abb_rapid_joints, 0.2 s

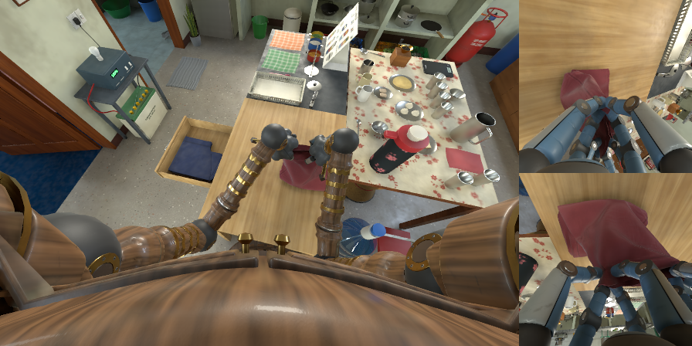R joints 36 -5 -35 132 -3 -104 -37, 555 -245 340, 39 -1 -92, 77 55 32, 20, tips 0 -21 175, 27 0 176, 4 19 176, 5 -1 177. L joints -7 9 -31 117 0 -96 -107, 579 -98 342, 42 -24 -88, 78 58 22, 7, tips 0 11 179, 9 0 181, -2 -16 179, -13 -1 180. Torso joints 538. Base. Camera 96 1 1077, 44 2 -90, 4 -100 0
T_ROB_R: MoveAbsJ [36.4,-5.2,-34.6,131.8,-2.6,-104.1,-37.2], vmax, fine, tool0;
T_ROB_R: g_MoveTo 20.3;
T_ROB_R: Set_thumb [0.0,-20.9,175.5];
T_ROB_R: Set_index [26.8,0.1,176.2];
T_ROB_R: Set_middle [3.8,19.0,175.8];
T_ROB_R: Set_ring [5.1,-1.2,176.6];
T_ROB_L: MoveAbsJ [-7.1,8.8,-31.1,116.5,0.0,-95.6,-107.3], vmax, fine, tool0;
T_ROB_L: g_MoveTo 6.7;
T_ROB_L: Set_thumb [0.0,10.7,179.3];
T_ROB_L: Set_index [8.6,0.4,180.6];
T_ROB_L: Set_middle [-1.5,-15.6,179.1];
T_ROB_L: Set_ring [-13.3,-1.3,179.7];
Set_torso [537.7];
Set_base [0.0,0.0,0.0];

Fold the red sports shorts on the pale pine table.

T_ROB_R: MoveAbsJ [36.1,-0.5,-34.8,126.1,-0.2,-104.4,-34.9], vmax, fine, tool0;
T_ROB_R: g_MoveTo 5.5;
T_ROB_R: Set_thumb [0.0,-8.0,168.7];
T_ROB_R: Set_index [4.3,0.4,163.3];
T_ROB_R: Set_middle [-0.4,-2.9,162.9];
T_ROB_R: Set_ring [29.2,0.4,159.5];
T_ROB_L: MoveAbsJ [-6.9,11.7,-30.4,111.2,2.5,-93.5,-107.5], vmax, fine, tool0;
T_ROB_L: g_MoveTo 0.0;
T_ROB_L: Set_thumb [0.0,-10.8,165.2];
T_ROB_L: Set_index [-24.2,0.3,155.7];
T_ROB_L: Set_middle [-0.3,14.5,159.1];
T_ROB_L: Set_ring [18.2,0.3,157.4];
Set_base [0.1,0.1,0.0];
